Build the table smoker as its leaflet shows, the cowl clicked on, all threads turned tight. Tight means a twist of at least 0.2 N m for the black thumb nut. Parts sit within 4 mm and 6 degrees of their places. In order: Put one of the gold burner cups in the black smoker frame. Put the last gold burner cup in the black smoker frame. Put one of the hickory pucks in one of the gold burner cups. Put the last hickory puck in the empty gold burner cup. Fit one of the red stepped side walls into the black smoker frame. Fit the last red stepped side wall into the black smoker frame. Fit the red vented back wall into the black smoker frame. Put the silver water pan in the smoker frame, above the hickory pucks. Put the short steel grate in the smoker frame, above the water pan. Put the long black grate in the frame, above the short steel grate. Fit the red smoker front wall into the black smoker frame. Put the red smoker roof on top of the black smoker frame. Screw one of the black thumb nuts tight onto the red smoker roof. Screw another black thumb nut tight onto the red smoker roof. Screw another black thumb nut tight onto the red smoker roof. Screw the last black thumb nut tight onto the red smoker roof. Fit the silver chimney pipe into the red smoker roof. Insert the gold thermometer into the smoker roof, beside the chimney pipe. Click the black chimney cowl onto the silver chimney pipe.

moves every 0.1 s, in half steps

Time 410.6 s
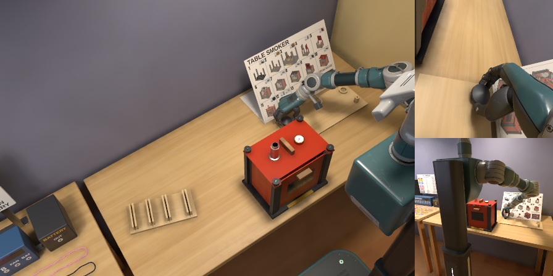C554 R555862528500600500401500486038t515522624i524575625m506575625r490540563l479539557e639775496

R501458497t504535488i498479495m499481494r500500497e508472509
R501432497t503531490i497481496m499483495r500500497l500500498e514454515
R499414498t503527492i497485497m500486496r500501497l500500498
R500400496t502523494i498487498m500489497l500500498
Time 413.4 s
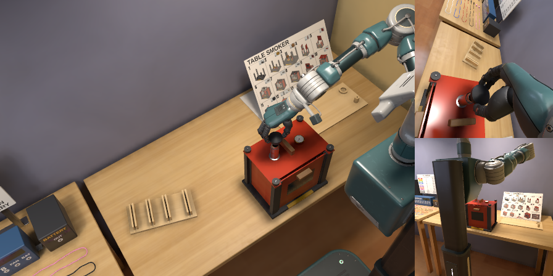C554 R530784452500600500401500486039t515520624i525574626m506574626r490543556l478541551e624715495

Re494500499
hold
hold
Rt502520495l502497503
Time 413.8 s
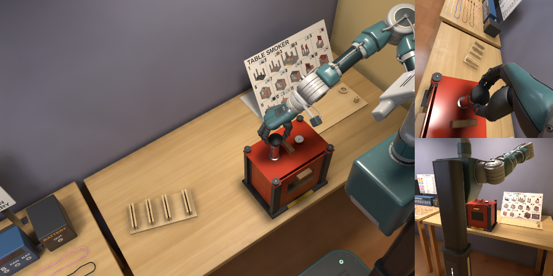C554 R530784451500600500401500486039t515520624i525574626m506574626r490543556l478541551e623715495

hold
hold
Rl501499502
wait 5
R502508499
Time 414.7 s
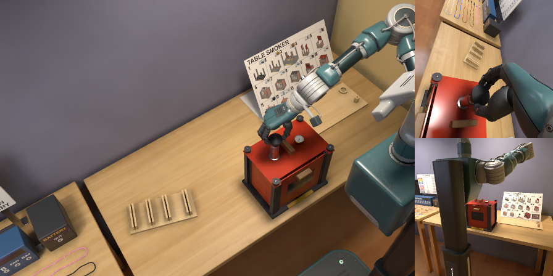C554 R530784451500600500401500486039t515520624i525574626m506574626r490543556l480538554e623715495

R502514499
R500516500
R499512498
R498506497
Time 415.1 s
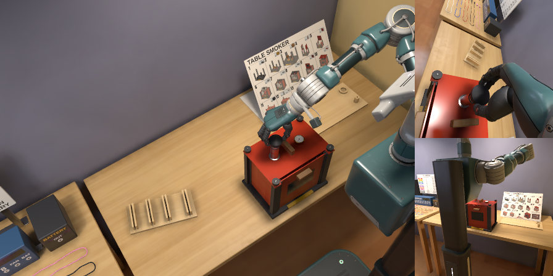C554 R531787451500600500401500486039t515520624i525574626m506574626r490543556l480538554e623717495

hold
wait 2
R499500498
R499502498
R497504499
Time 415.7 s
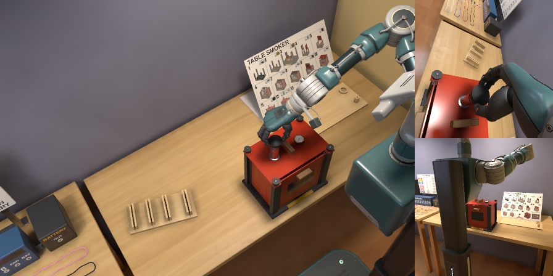C554 R530788451500600500401500486039t515520624i525574626m506574626r490543556l480538554e623717495

R496506498
R496506498
R500508496
R500510496
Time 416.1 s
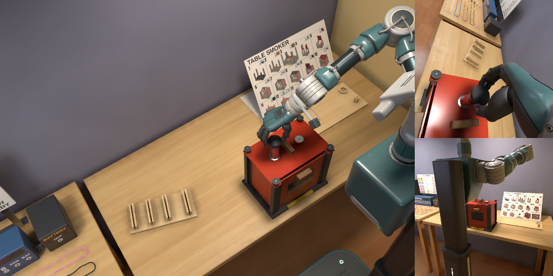C554 R530788452499600500401499486039t515520624i525574626m506574626r490543556l480538554e622717495

R498500497
hold
R501500497
hold
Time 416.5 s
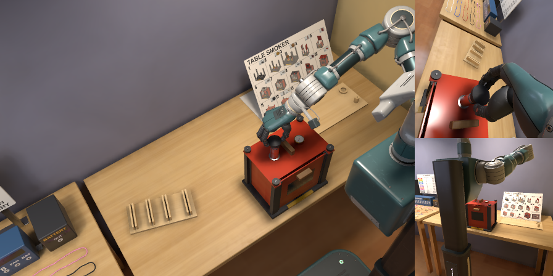C554 R530788452500600500401500486039t515520624i525574626m506574626r490543556l480538554e622717495

hold
hold
R500498496
hold
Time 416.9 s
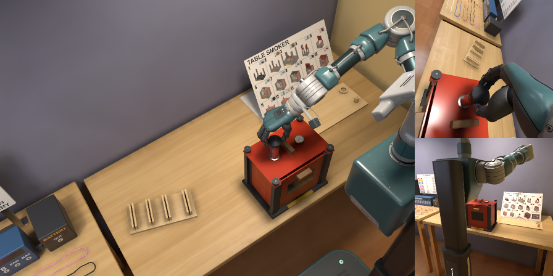C554 R530788452500600500401500486039t515520624i525574626m506574626r490543556l480538554e622717495

R501496494
R504496495503500501500
hold
hold
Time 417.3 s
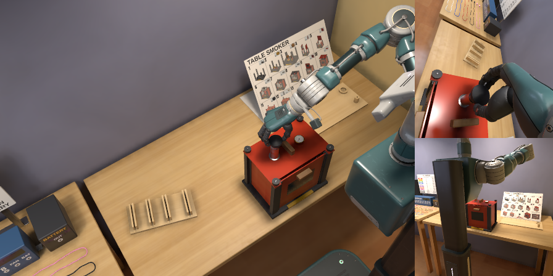C554 R531788451499600501401499486039t515520624i525574626m506574626r490543556l480538554e623717495

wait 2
R498502497
R497504495
R495506496
R496506498
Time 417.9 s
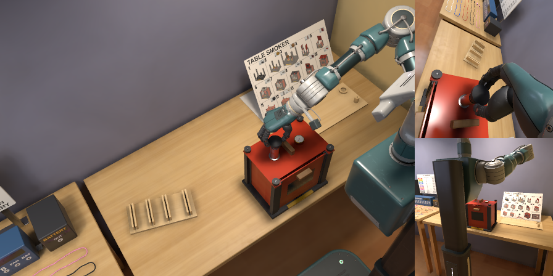C554 R530788451499600501401500486039t515520624i525574626m506574626r490543556l480538554e622717495

R499506498
R501506497
R501506497
R500508496
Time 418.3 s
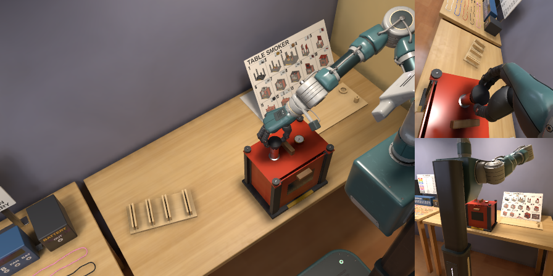C554 R530790452499600501401499486039t515520624i525574626m506574626r490543556l480538554e622718496

R500508496
hold
R501504497
hold
hold
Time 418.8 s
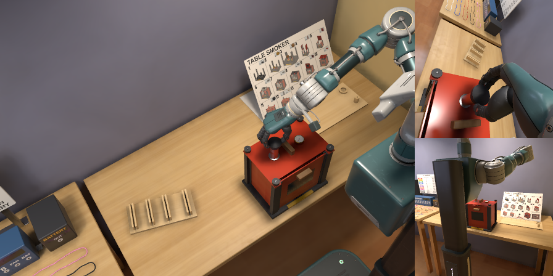C554 R530790451499600501401499486039t515520624i525574626m506574626r490543556l480538554e622719496

R500500496
hold
hold
hold
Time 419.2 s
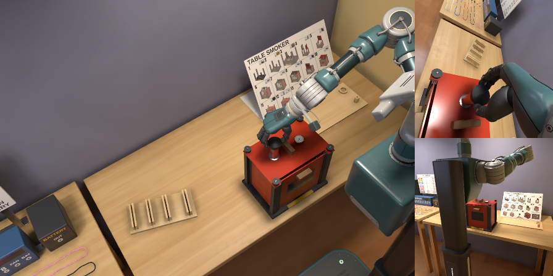C554 R530790451499600501401499486039t515520624i525574626m506574626r490543556l480538554e622719496

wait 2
R499500498t501512498i499493499m500494499l499500500
R499498498t500502500i500499500m500499500l500500501
Rt500499500i500501500m500501500l501500500
R500498496t500499500i500502500m500502500l501500500
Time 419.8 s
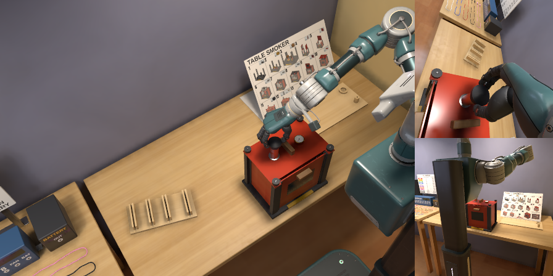C554 R530790452499600501401500486042t514518624i525575626m506575626r490543556l479538555e622718496

R500496496t500499500i500502500m500502500
Rt500498500i500503500m500503500
R501496497t500494500i500506500m500506500r500498502l500500501
R501496497i499505499m500505499r500499504l500501503
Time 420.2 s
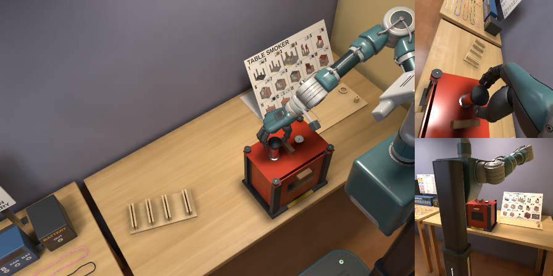C554 R530790451499600501401500486048t514516624i525579626m506579626r490543556l479538554e622718496

R500492496r500498507l500500503
R501486494t501499500i499500500
R501480494r500500504l500500502
R500480496r500500502
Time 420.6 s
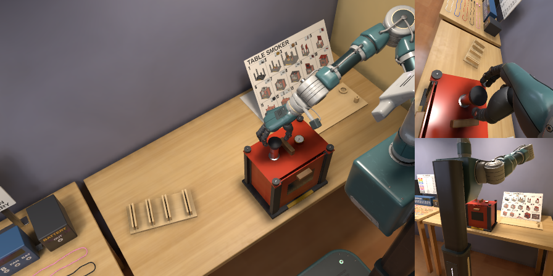C554 R531787451499600501401500486054t515512624i524582626m506582625r490541563l479538558e623717495

R500486496r500500502
Rl501501501
Rr500500502
Rr500499501l500501501
Rt500503500i500497500m500498500r500499501
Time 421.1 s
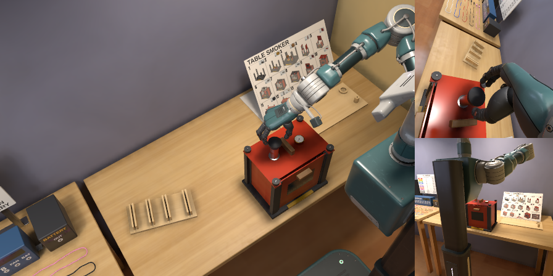C554 R531785451499600501401499486054t515512624i524581626m506582625r490541566l479539559e623716495

Rt500509500i500492500m500492500
Rt500512500i500488499m500488500
Rt500511500i500487499m500488500
Rt500510500i500487500m500488500
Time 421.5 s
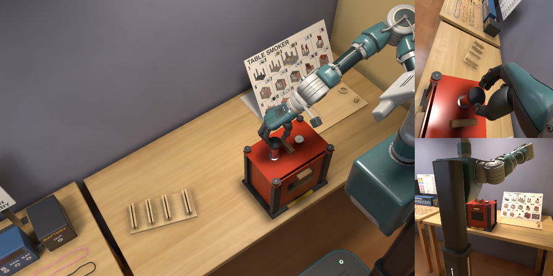C554 R531785451499600501401499486032t515523624i524570625m506571625r490540566l478539560e623716495

Rt500509500i500491500m500490500
Rt500505500i500496500m500495500
Rt500503500i500498500m500496500
Rt500499500m500499500
Rt500507498i499496499m500496499r500500499l501500499
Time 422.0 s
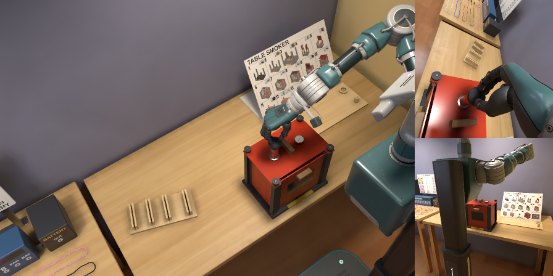C554 R531785451499600501401500486015t515531624i524561625m506561625r490540566l478539560e623716495

Rt500502500i500499500m500499500r499500500l501500500
R499506498t500506499i500497499m500498499r500500499l500500499
R499510498t501511497i499495498m500495498r500501498l500500498
R498512497t500499500i500501500m500501500r500500501l500500501
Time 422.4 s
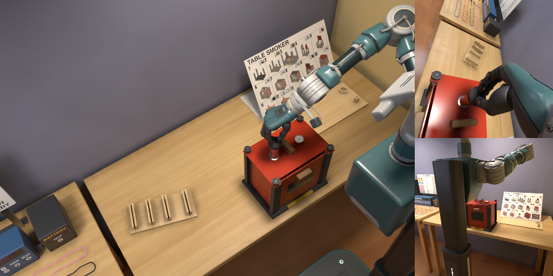C554 R530786451499600501401499486005t516537623i523557624m506558624r490540565l479539559e623717495

R500512496m500503502l500500501
R502516496t499493502m500504502
R502520496t499495502m501505503
R503522498m501506504
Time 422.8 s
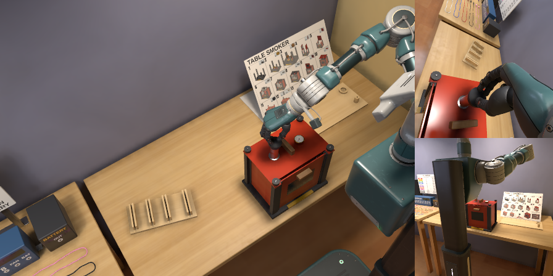C554 R530787451498600501401498486010t515534624i523560625m506557622r490540566l478539560e623717495

R503522498t500497501
Rm501507505
Rm501508505
R502514496m501509506
R504506495t500499500
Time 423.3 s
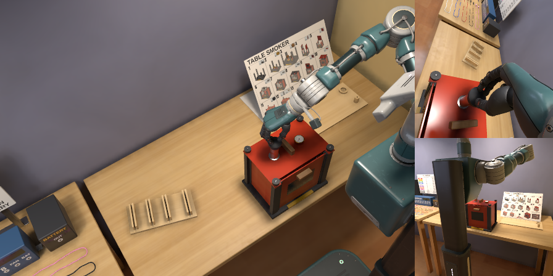C554 R530787451498600501401499486012t515532625i523560625m506557623r490540566l478539560e623718496

R504496495m500510506
R502492496t500501500m500510506
R500492496t500502500
R500494496m500497499
